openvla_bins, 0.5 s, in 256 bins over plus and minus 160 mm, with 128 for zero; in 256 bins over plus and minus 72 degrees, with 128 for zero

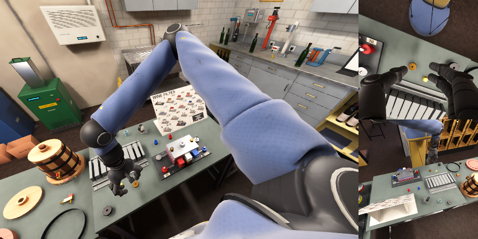R -241 309 640, 1 74 67, -68 50 -54, 50, tips 0 -37 176, 15 36 178, -15 35 178. Base. Camera 776, 0 -74 -67

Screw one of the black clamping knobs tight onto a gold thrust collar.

60 184 102 128 104 106 84 128 128 128 128 128 128 128 128 128 128 128 128
